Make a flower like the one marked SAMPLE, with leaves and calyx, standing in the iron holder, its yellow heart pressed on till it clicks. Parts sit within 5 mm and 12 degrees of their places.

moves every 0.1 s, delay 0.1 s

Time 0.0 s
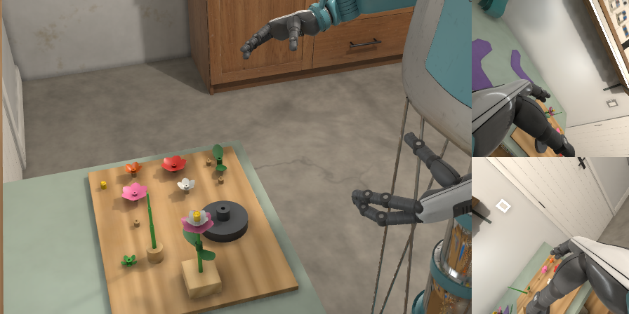C538 R516659555458514410416531544096t515488623i521606624m504606625e617619559 L551638425432498573568460562096t515512623i521394624m504394625e672626396

hold
Rm500498500
Ri498500500m500481499
Ri496500500m500456485
Ri495500500m501445462
Rm502459456
Ri498500500m502483469
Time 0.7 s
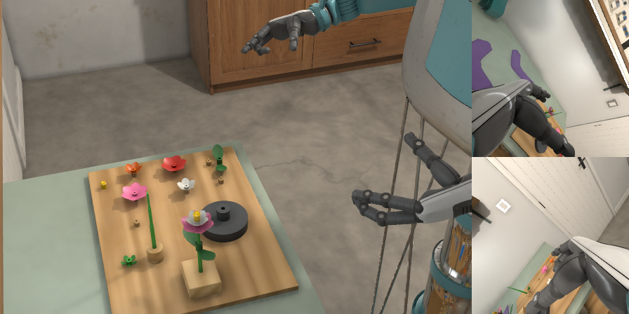C538 R516659555458514410416531544076t515488623i517605624m505553599e617619559 L551637425432498573568460562096t515512623i521394624m504394625e672626396

Rm501496487
Rm500499494
Ri500499500m500500496
R497495496502498501500t500506501i499494501m500500497
R493486490505495501500t500511501i499489501
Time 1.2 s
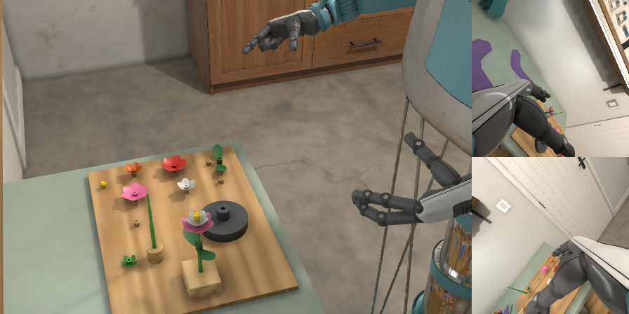C538 R516659555458514410416530544071t515488623i516604624m506544575e617619559 L551638425432498573568460562096t515512623i521394624m504394625e672626396

R487480481509492502500t500512501i500486498
R482478472511490503500t500511499i500487493
R478479466513489503500t500511493i500487485
R476480463513488503500t500512485i501489485
R475481462513488504500t500511484i501490490
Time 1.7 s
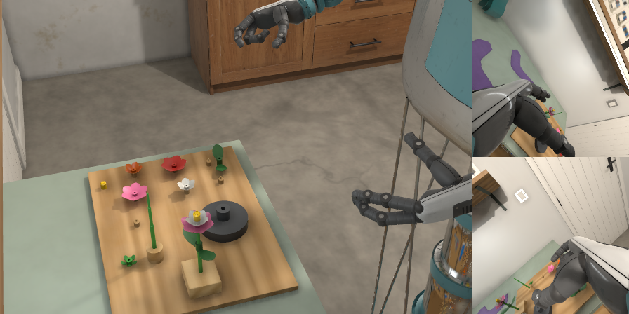C538 R508650542472530409408519535040t515508621i515581614m506544575e614615566 L551638425432498573568460562096t515512623i521394624m504394625e672626396

R475482462513488504500t501509489i502490497e465484531
R475483462514488504500t501512495i501494500e458480533
R475484461514488503500t501510498i500495500e452482528
R475485461513488503500t500504499i500496500
R475485460513488503500
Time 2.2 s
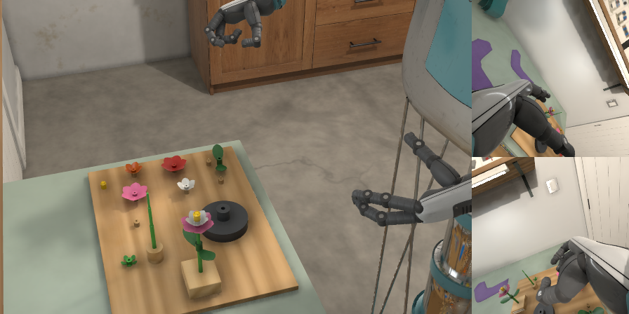C538 R497642524488548413402508518019t517523607i517570608m506544575e595607582 L551638426432498573568460562096t515512623i521394624m504394625e672626397

R475486460513489504500t500499500
R475486460514489504500t501502500
R475487461514488503500t501503500
R475487461514488503500t500501500i500498499
R475488460513488504500t500503499i501494498m500500497
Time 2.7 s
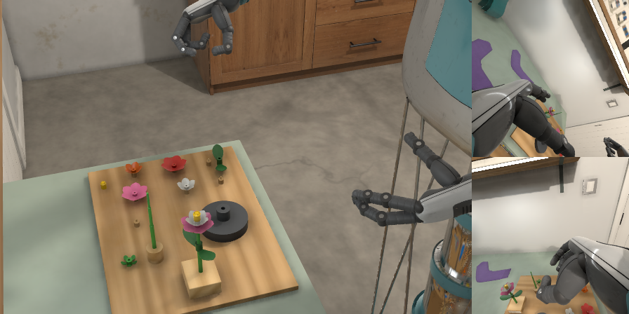C538 R483635502503569428400500496015t517526606i517567608m506544575e567605582 L551637425432498573568460562096t515512623i521394624m504394625e672626397

R475488460513489504500t500501500i500498500m500500499
R475488459514488504500t500501500i500501500m500500501
R476489458514488503500
R476490458513488503500i500502500m500500501
R476490458512488504500
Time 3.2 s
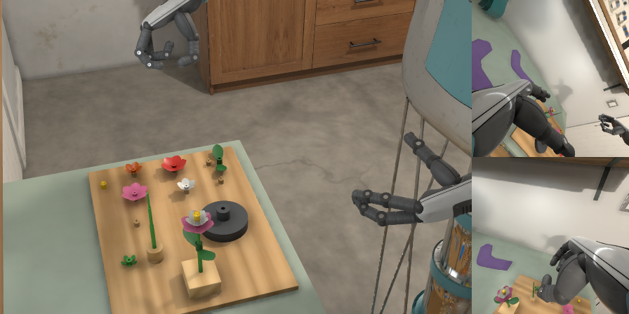C538 R470631482512585449403498474013t517527606i518566607m506544574e539605567 L551638426432498573568460562096t515512623i521394624m504394625e672626397

R477491461512489504500
R480494466511491503500
R486499475508493503500
R492504485505495502500
R496505493
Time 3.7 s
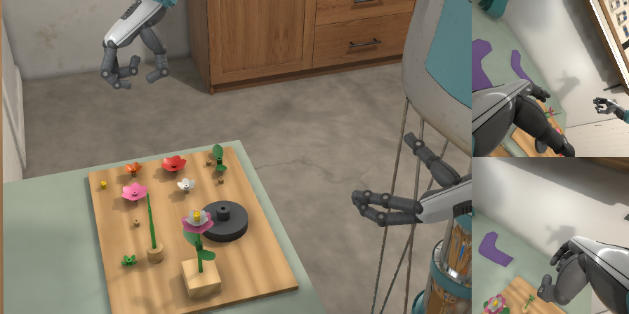C538 R460629465515594468409500458013t517527606i518567607m506543574e523603544 L551638425432498573568460562096t515512623i521394624m504394625e672626397

hold
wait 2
R500500500
R500502500 L500502500
R500507500e501509497 L500506500e500506503
R500513500e501517497 L500512500e501513505
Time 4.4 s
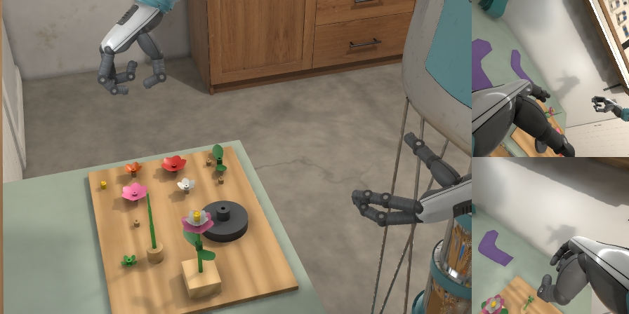C538 R460630464515594469410500457013t517527606i518567607m506543574e522603542 L551638425432498573568460562096t515512623i521394624m504394625e672626396

R500519500e501523497 L500519500e501520506
R500523500e501526498 L500523500e500522505
R500528500e501528498 L500528500e500522504
R500526500e501526498 L500526500e500522503
R500523500e500524499 L500522500e500521502
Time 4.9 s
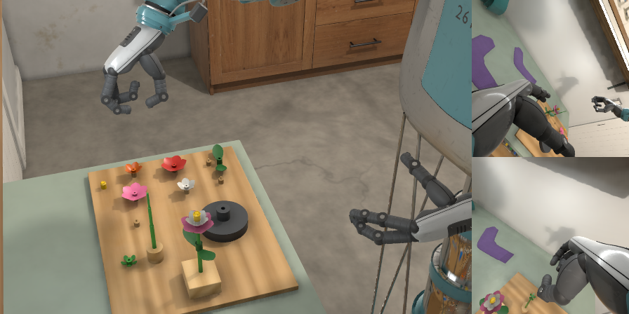C538 R460640464515594469410500457013t517527606i518567607m506543574e523615541 L551648425432498573568460562096t515512623i521394624m504394625e673635399

R500521500e499523499 L500521500e500521502
R499522500e499523499 L500522500e500521502
R500522500e499524499 L500522500e500521502
R500522500e499524499 L500522500e500521502
R500522500e499524500 L500522500e500521502
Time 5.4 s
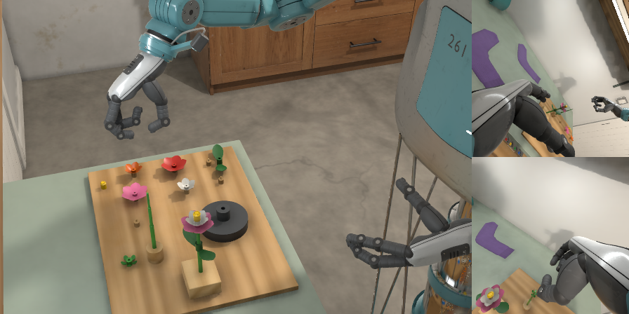C538 R459652464515594469410500457013t517527606i518567607m506543574e523628541 L551660425432498573568460562096t515512623i521394624m504394625e673646400

R500522500e498524500 L500521500e500521501
R500523500e498524500 L500522500e500521501
R500522500e499524499 L500523500e500521502
R500521500e499524499 L500522500e500520502
R500520500e498523499 L500520500e500520502
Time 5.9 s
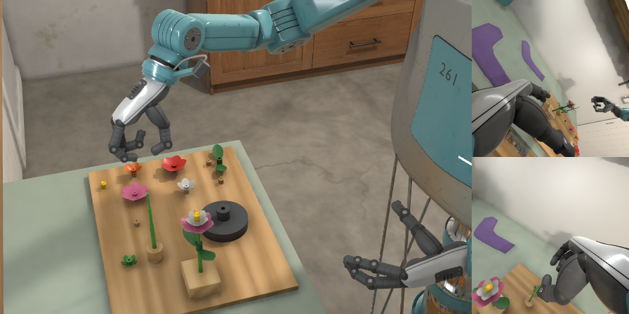C538 R459664464515594469409500458013t517527606i518567607m506543574e522640541 L551672425432498573568460562096t515512623i521394624m504394625e673657401

R500520500e498523500 L500520500e500520502
R500517500e497523500 L500518500e500520503
R500512500e497520499 L500512500e501517505
Re498511499 L500506500e501510504
hold
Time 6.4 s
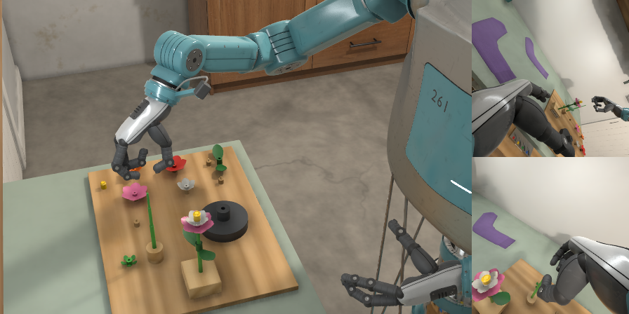C538 R459673464515594469409500458013t517527606i518567607m506543574e521652541 L551681425432498573568460562096t515512623i521394624m504394625e673667402

hold
hold
hold
L500500500
R500504500
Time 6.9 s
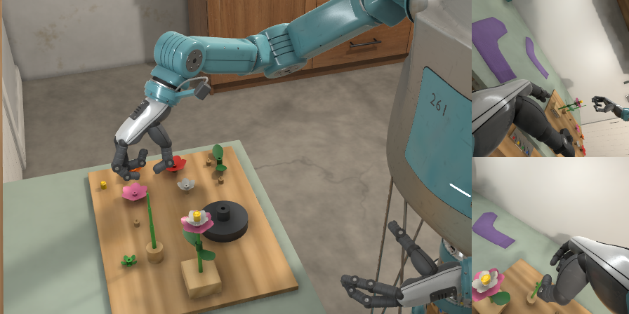C538 R459673464515594469410500457013t517527606i518567607m506543574e521653540 L551681425432498573568460562096t515512623i521394624m504394625e673668403

R499514499
R498526498
R497538498
R498545499
R499547499
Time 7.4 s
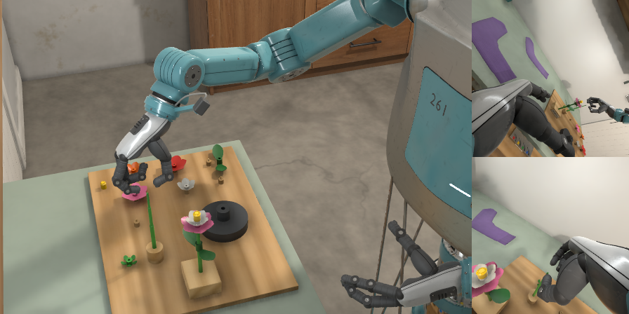C538 R459683464515594469410500457013t517527606i518567607m506543574e523656540 L552681425432498573568460562096t515512623i521394624m504394625e673668403

R499543500
R499537500
R500530500
R500522500
R500514500
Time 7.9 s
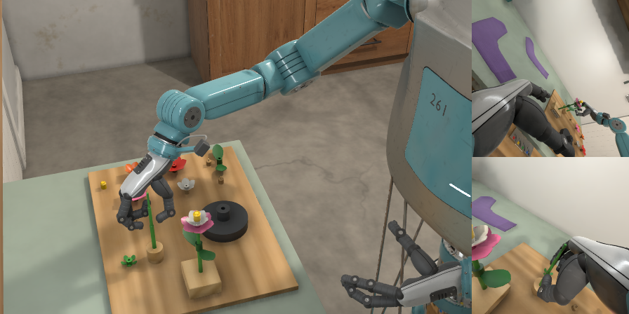C538 R458703464515594469410500457013t517527606i518567607m506543574e527662537 L552681425432498573568460562096t515512623i521394624m504394625e673668403

R500507500
hold
hold
Rt500501500i500499500
Rt500505500i500495500
hold
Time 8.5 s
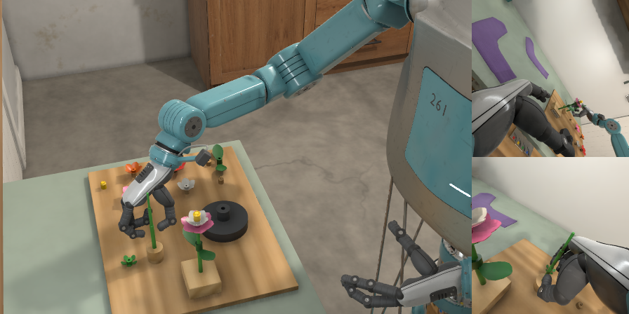C538 R458707464515594469410500457012t517528606i518566607m506543574e528662536 L552681425432498573568460562096t515512623i521394624m504394625e673668403

Ri500495500
Ri501495500
Rt501501500i501495500
Rt501502500i501495500
Rt500503500i500495500
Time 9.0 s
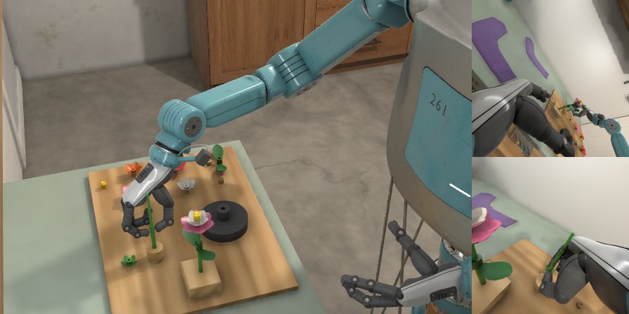C538 R458707464515594469410500457003t518533606i519558608m506543574e528662536 L552681425432498573568460562096t515512623i521394624m504394625e673668403

Rt500503500i500495500
Rt500503500i501495500
Rt500500499i500499499
Rt500501498i500499498m500500498
Rt500502498i500497498m500500497
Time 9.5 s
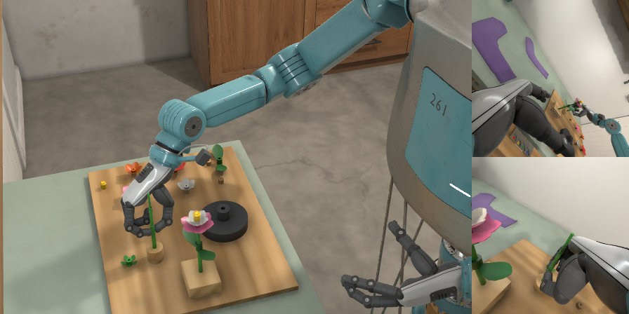C538 R458707464515594469410500457000t518534606i519554608m506543574e528662536 L552681425432498573568460562096t515512623i521394624m504394625e673668403

R500497500t500503499m500500497
R500493500m500500497
R500488500m500500497
R500485500
R500483500
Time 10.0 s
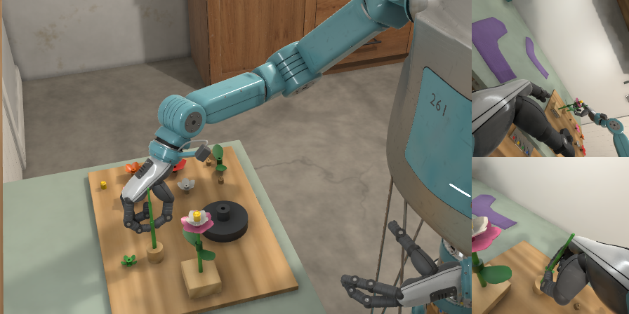C538 R458705464515594469409500457000t517535606i519554608m506544570e528662537 L552681425432498573568460562096t515512623i521394624m504394625e673668403

R500483500
R500484499
R500487499
R500492500
hold
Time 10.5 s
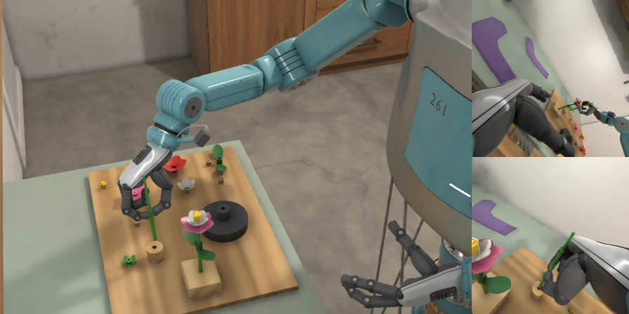C538 R458696463515594469409500458000t517535606i519554608m506543569e526660538 L552681425432498573568460562096t515512623i521394624m504394625e673668403

hold
hold
R505494502502500501500
R512489506503500502500
R524489513506499504500
R534492519508499505500
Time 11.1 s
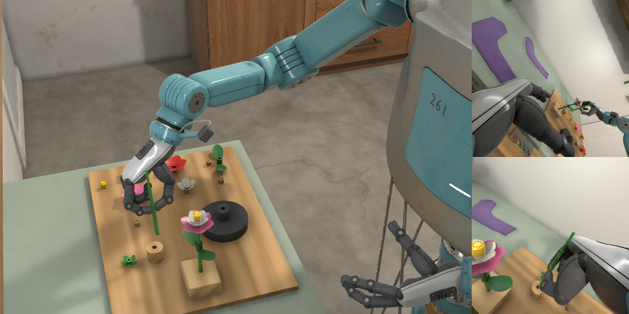C538 R460693465513595471409500458000t517535606i519554608m506543569e527660540 L551681425432498573568460562096t515512623i521394624m504394625e673668403

R541496523509500505500
R544499524509500505500
R543502524509500505500
R540505522509500505500
R534508519508499505500
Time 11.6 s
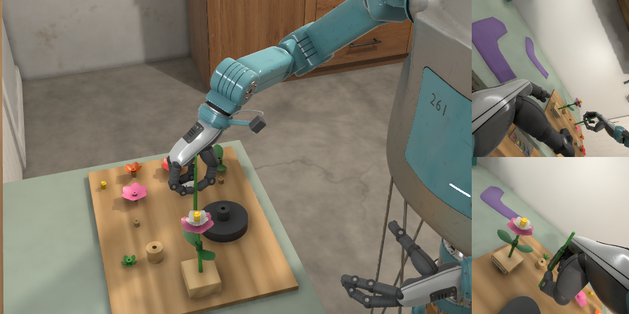C538 R480692476504599486410497457000t517535606i519554608m506543569e537660556 L552681425432498573568460562096t515512623i521394624m504394625e673668402

R527510514506499503500
R516512509504500502500
R507512504503500501500
R502509501
hold
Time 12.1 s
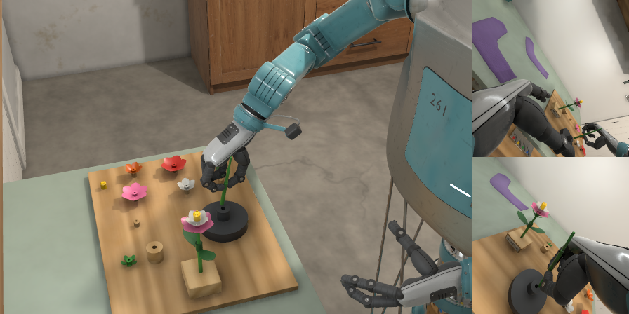C538 R492697483498600495410496456000t517535606i519554608m506543569e544660563 L552681425432498573568460562096t515512623i521394624m504394625e673668403

hold
hold
R500500499
R501501497
R501502497
R501502497
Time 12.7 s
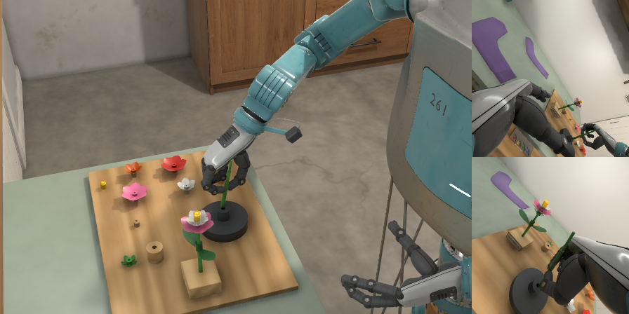C538 R492698483498600496410496456000t517535606i519554608m506543569e545660562 L552681425432498573568460562096t515512623i521394624m504394625e673668403

R501501498
R501501499499500500500
R499500502495500498500
R497500505491500495500
R496501508488500493500
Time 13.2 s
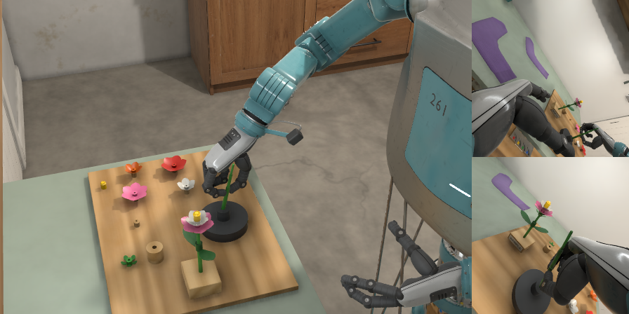C538 R492699482499600493410496456000t517535606i519554608m506543569e545660562 L552681425432498573568460562096t515512623i521394624m504394625e673668403

R496501509487500493500
R496501510486500493500
R495501509486500494500
R496501506491500496500
hold
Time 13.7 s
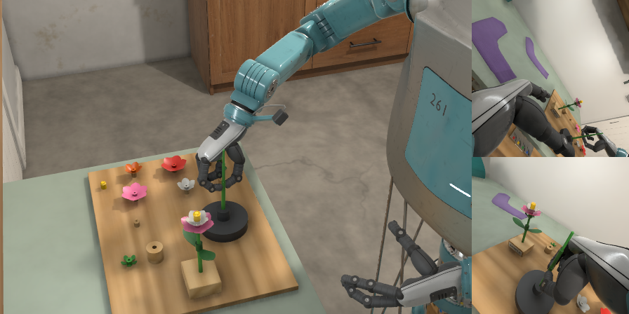C538 R491699485510595471410497457000t517535606i519554608m506543569e548654571 L552681425432498573568460562096t515512623i521394624m504394625e673668403

R500500500
hold
hold
R500503500
R500507500
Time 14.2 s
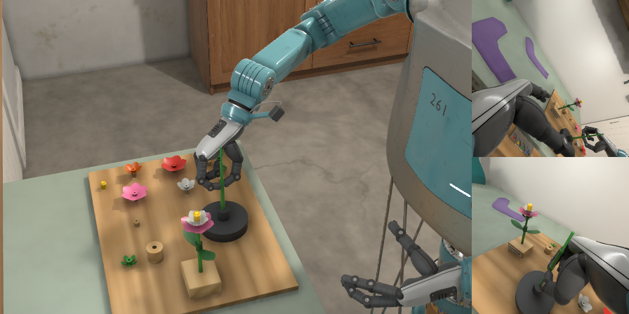C538 R490699486512594468410497457000t517535606i519554608m506543569e548653572 L552681425432498573568460562096t515512623i521394624m504394625e673668403

R501511500
R501513500
R500513500
R500512500
R500509500
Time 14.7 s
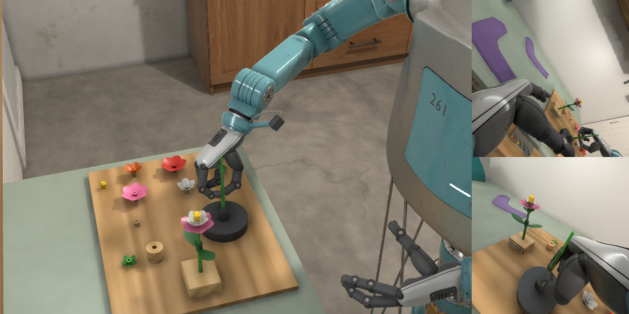C538 R490705486512594468410497457000t517535606i519554608m506543569e550655571 L552681425432498573568460562096t515512623i521394624m504394625e673668403

R500507500
hold
hold
hold
Rt500501500i500499500
Rt500499500i500499500
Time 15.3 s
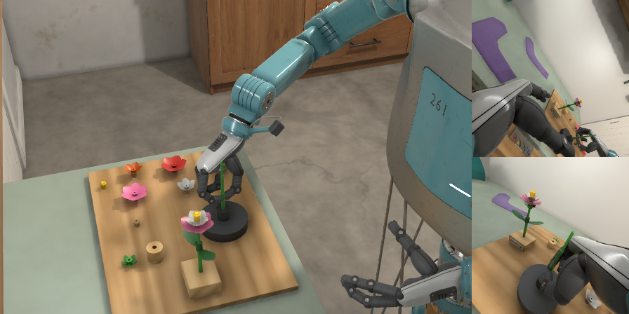C538 R490707486512594468410497457000t517535606i519554608m506543569e550656570 L552681425432498573568460562096t515512623i521394624m504394625e673668403

Ri500501500
Rt500498500i500502500
Rt500498500i500503499
Rt500497500i500503500
Rt500493501i499509499m500500502
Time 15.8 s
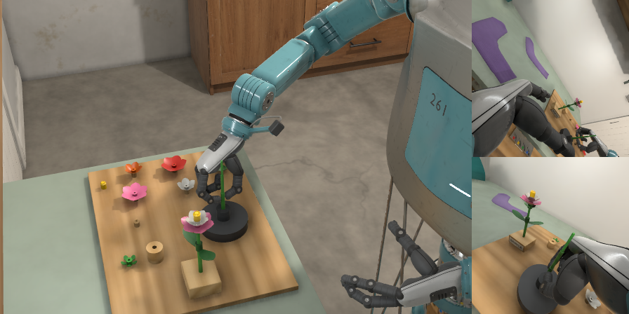C538 R490707486512594468410497457002t517532606i519556608m506543569e550656570 L552681425432498573568460562096t515512623i521394624m504394625e673668403

Rt500496500i499508500
Rt500499500m500500504
Rm500500504
R500493500
R500479500
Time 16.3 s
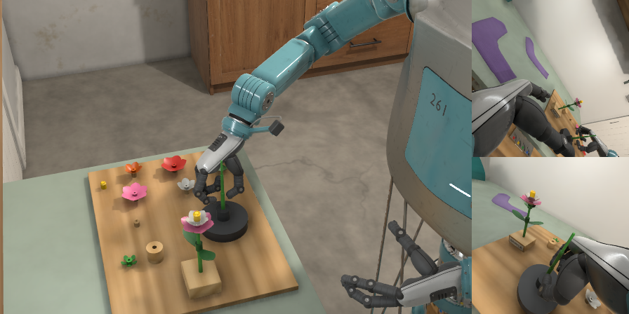C538 R490707486512594468410497457011t517528607i518565608m506543573e550656570 L552681425432498573568460562096t515512623i521394624m504394625e673668403

R500464500e490484509
R500453500e487479510
R500452501500501500500e487479509
R500458503501502500500
R500474511502507499500
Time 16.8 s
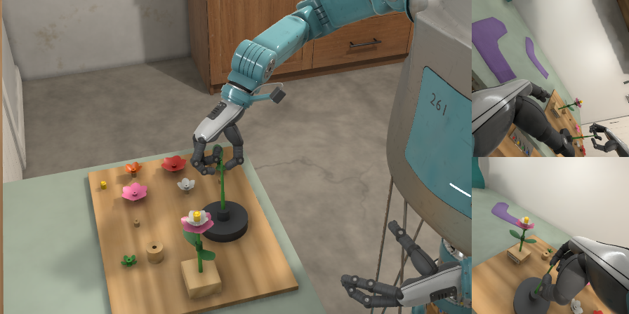C538 R490687486511594468409496458011t517529607i518565608m506543574e546648574 L552681425432498573568460562096t515512623i521394624m504394625e673668403

R499493521503513499500
R499508529504517499500
R499515531505518499500
R499517531505519499500
R499518530505519498500
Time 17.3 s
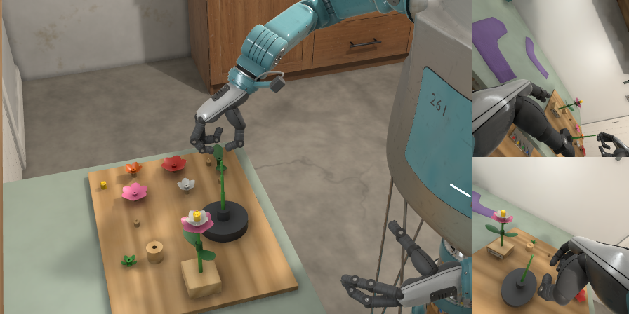C538 R490686499505596472402500482011t517529607i518565608m506543574e549644579 L552681425432498573568460562096t515512623i521394624m504394625e673668403

R499518530506519498500
R499518530506519499500
R499518530506519499500
R499519530505519499500
R499520529505519499500
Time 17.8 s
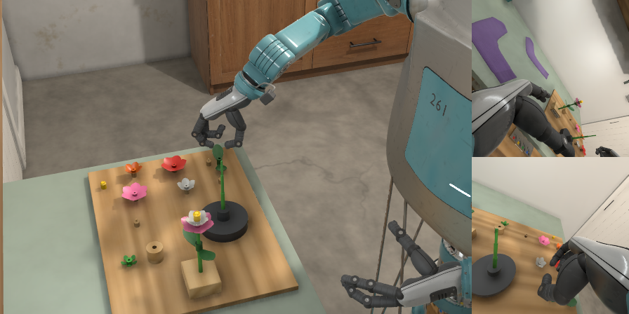C538 R489696515499598480401503517011t517529607i518565608m506543574e558649579 L552681425432498573568460562096t515512623i521394624m504394625e673668403

R499520528506519499500
R499520528506519499500
R498521528506519499500e505510493
R499522527505519498500
R498522525505518499500
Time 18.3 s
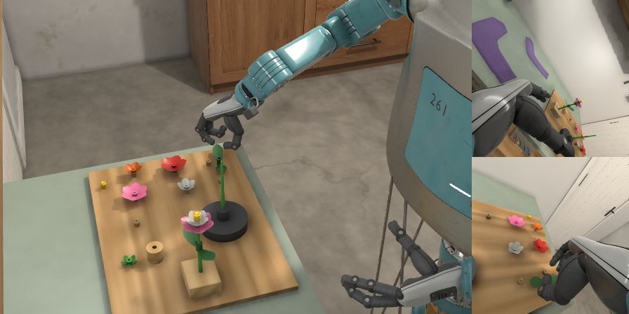C538 R488705528496599489411502546011t517529607i518565608m506543574e563655576 L552681425432498573568460562096t515512623i521394624m504394625e673668403

R499520520505515499500
R499518513504511499500
R500513506502507500500
R500506502
hold
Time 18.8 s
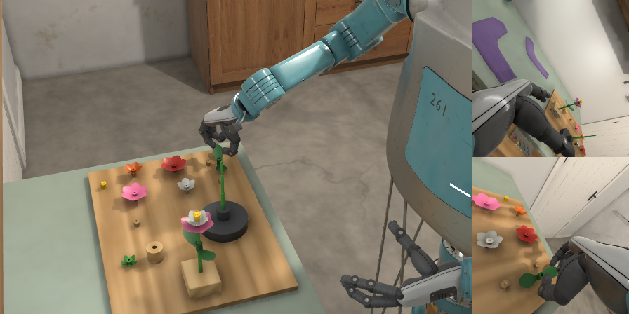C538 R488715538496600496425500566011t517529607i518565608m506543574e564661571 L551681425432498573568460562096t515512623i521394624m504394625e673668403

hold
R500506500
R500513499
R500515499
R500513499
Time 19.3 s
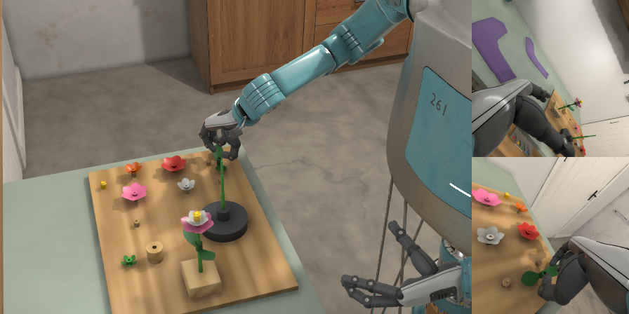C538 R488718538496600497425499566011t517529607i518565608m506543574e565662570 L552681425432498573568460562096t515512623i521394624m504394625e673668403

R500511500
R500508500
R500504500
hold
hold
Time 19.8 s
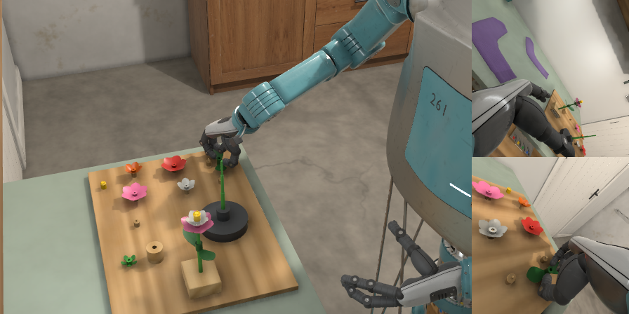C538 R488723537496600496425499566011t517529607i518565608m506543574e566663568 L552681425432498573568460562096t515512623i521394624m504394625e673668403

R500500500
Rt500503500i500497500
Rt500505500i500495500
Ri500495500
Rt500503500i500495500
Rt500502500i501495500
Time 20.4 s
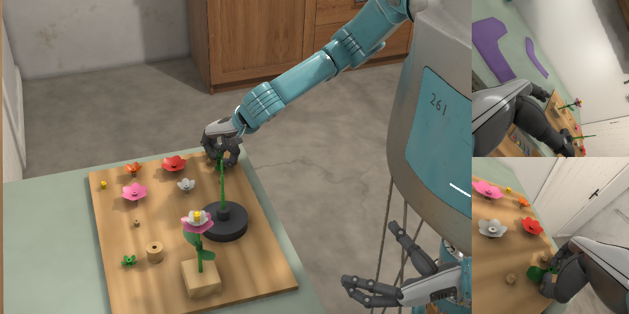C538 R488723537496600496425499566005t517532607i518561608m506543574e566663568 L552681425432498573568460562096t515512623i521394624m504394625e673668403

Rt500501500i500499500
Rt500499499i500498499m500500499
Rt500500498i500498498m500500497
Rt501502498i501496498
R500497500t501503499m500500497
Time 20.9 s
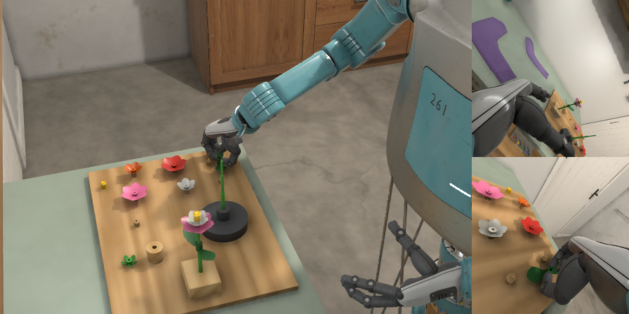C538 R488723537496600496425499566003t517532606i518558608m506543573e566663568 L552681425432498573568460562096t515512623i521394624m504394625e673668403

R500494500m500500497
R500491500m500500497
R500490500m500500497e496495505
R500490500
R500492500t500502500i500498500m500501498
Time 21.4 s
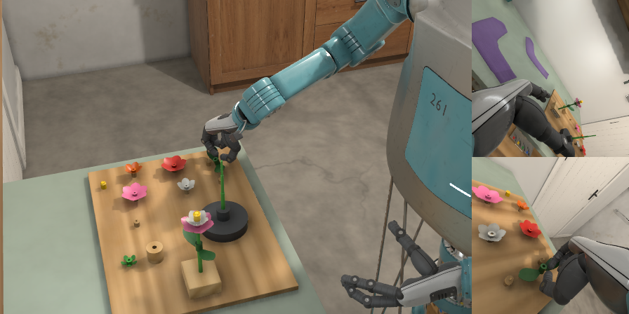C538 R488720537496600496425499566000t518535606i519556607m507543568e565662569 L552681425432498573568460562096t515512623i521394624m504394625e673668403

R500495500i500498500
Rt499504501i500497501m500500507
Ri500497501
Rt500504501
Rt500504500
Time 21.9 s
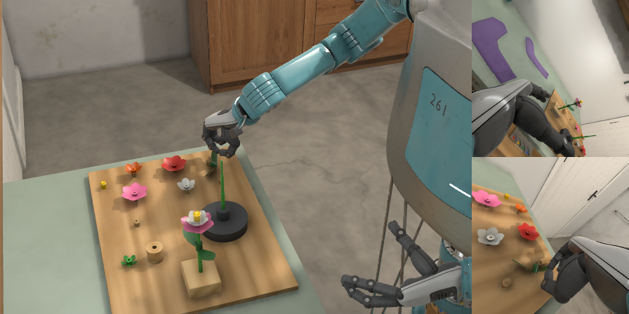C538 R488717537496600496425499566000t517538606i519552608m507543572e564661570 L552681425432498573568460562096t515512623i521394624m504394625e673668403

Rt500502500
Rt500502498i500497498m500500499
R500500500500499500500i501497498m500500498
R500497499500493500500t500498499i500501499m500500499
R499495497500487500500t500493501i499508500m500500501
R498495496500483500500t500490501i498513500
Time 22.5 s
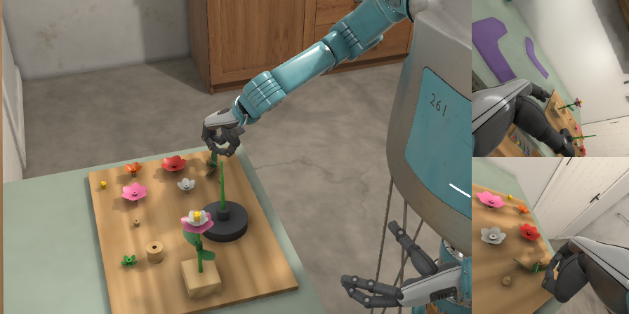C538 R488717537496600496423500564000t517540606i519552608m507544572e565660571 L552681425432498573568460562096t515512623i521394624m504394625e673668403

R497496495500482500500t500491502m500500502
R497497494500482500500t500494501
R498498493499483500500t500498499
R498499493499483500500
R498500493500482500500
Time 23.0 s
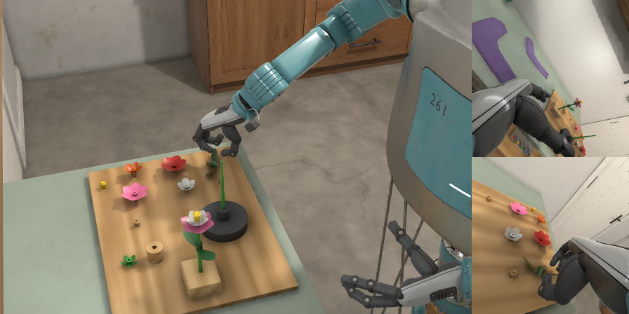C538 R487715534498600495406499534010t517529607i518565608m507544574e563653578 L552681425432498573568460562096t515512623i521394624m504394625e673668403

R498500493500482500500e490482510
R498501493500483499500
R499502493500483499500
R500502494499483500500
R501503494499483500500
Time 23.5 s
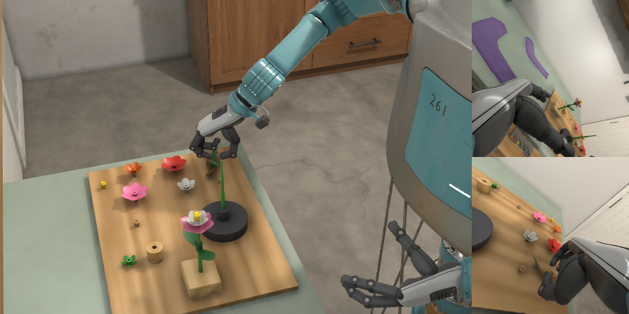C538 R486715530500600495400500503010t517529606i518565608m507544574e559645582 L551681425432498573568460562096t515512623i521394624m504394625e673668403

R501504495500483500500
R502505496500482500500
R504505497500483500500
R506506498499490500500
R507506498
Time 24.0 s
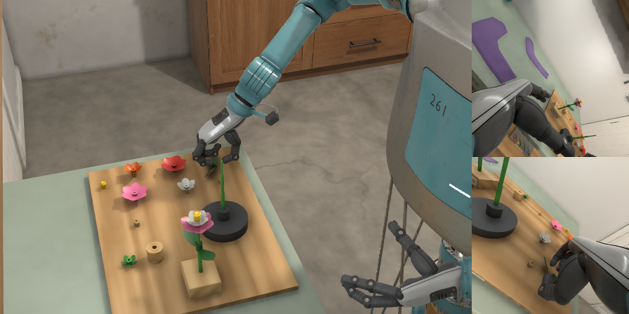C538 R487718528501600495404500473010t517529606i518565608m507544574e554637585 L552681425432498573568460562096t515512623i521394624m504394625e673668403

R508505497
R507505497500500500500
R507506498
R506506498
R505505499
